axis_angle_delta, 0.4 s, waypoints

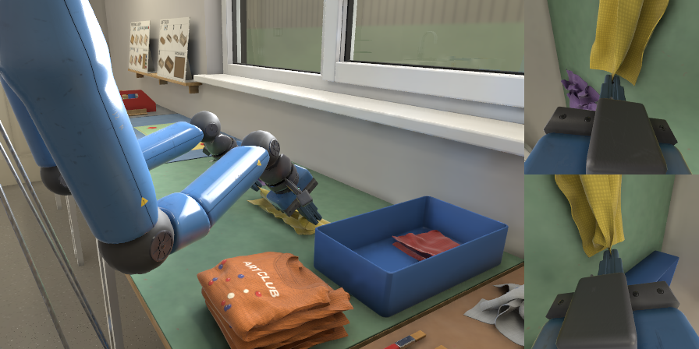R 593 -32 826, 63 0 -78, 78 0 63, 2. L 592 215 827, 63 0 -78, -78 1 -63, 2. Base. Camera 41 -688 1209, 51 80 -32, 84 -54 0

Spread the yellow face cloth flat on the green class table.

right position: -0.3 0.0 -0.5; gripper: 0.1
left position: -0.3 0.0 -0.5; rotation: -0.45 -0.89 0.02 0.4; gripper: 0.2
base: 0.0 0.0 0.0
